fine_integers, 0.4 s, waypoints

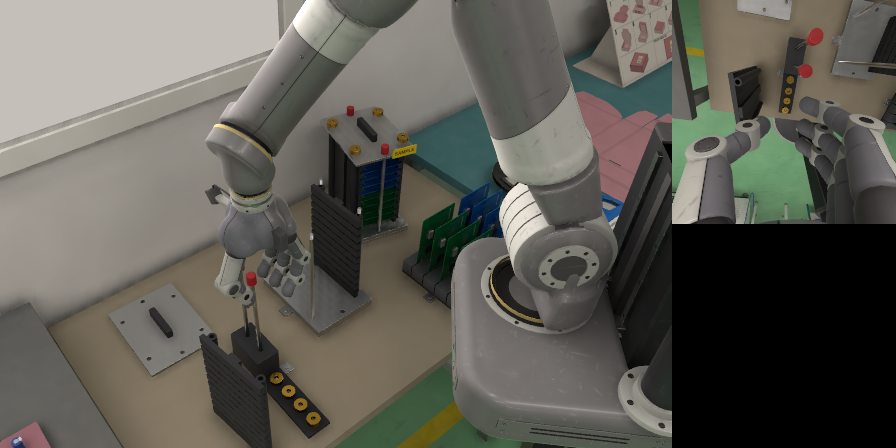R 457 -72 1070, -1 -1 -100, -61 -79 2, 34, tips 0 -30 176, 30 27 178, 0 27 178, -30 28 178. Base. Camera 265 623 1826, 8 -75 -66, -99 -12 1
45729,-7203,107024,29562,-10145,-109,3352,0,-2973,17552,3035,2712,17807,0,2709,17794,-3034,2770,17810,0,0,0

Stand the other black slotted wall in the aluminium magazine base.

49282,990,100605,29879,-9754,-47,3370,0,-3013,17542,3034,2721,17801,0,2689,17792,-3034,2716,17799,0,0,-3
